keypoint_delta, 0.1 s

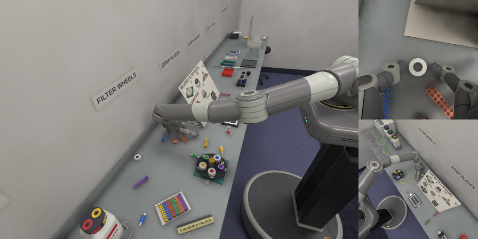R -77 717 816, 18 83 53, 96 -2 -28, 44, tips 0 -35 176, 30 125 157, 0 33 178, -30 124 157. Camera 744, -6 62 78, 100 9 0

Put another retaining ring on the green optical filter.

R500504501510501496491501502t500505500i500500501m500495500r500500500
